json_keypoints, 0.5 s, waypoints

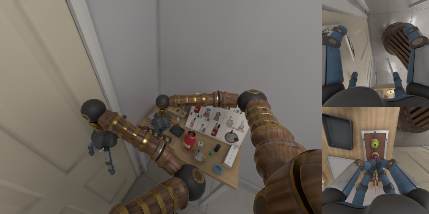R 627 -116 88, 1 3 -100, -8 100 3, 0, tips 0 -8 179, 9 1 178, 0 9 179, -9 0 178. L 471 160 221, 0 0 -100, 0 -100 0, 195, tips 0 110 179, 110 0 179, 0 -110 179, -110 0 179. Base. Camera 118 -18 812, 72 -14 -68, -19 -98 0
{"right": {"points": [625.5, -119.6, 207.7, 627.4, -125.8, 87.4, 625.8, -105.8, 88.0], "thumb": [0.0, -8.2, 178.5], "index": [9.0, 0.6, 178.4], "middle": [0.1, 9.1, 179.1], "ring": [-8.7, 0.0, 178.4]}, "left": {"points": [470.8, 159.6, 341.3, 470.5, 52.2, 221.1, 470.6, 267.6, 221.5], "thumb": [0.0, 109.8, 178.8], "index": [109.8, 0.0, 178.8], "middle": [0.0, -109.8, 178.8], "ring": [-109.8, 0.0, 178.8]}, "base": [0.0, 0.0, 0.000]}

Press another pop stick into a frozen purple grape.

{"right": {"points": [625.0, -119.7, 196.5, 627.0, -125.8, 76.3, 625.3, -105.9, 76.9], "thumb": [0.0, 17.7, 160.5], "index": [-22.1, 0.6, 156.1], "middle": [1.8, -28.9, 149.1], "ring": [22.2, -0.1, 155.4]}, "left": {"points": [470.8, 159.5, 341.4, 470.5, 52.0, 221.2, 470.5, 267.4, 221.6]}, "base": [-0.1, -0.1, 0.000]}
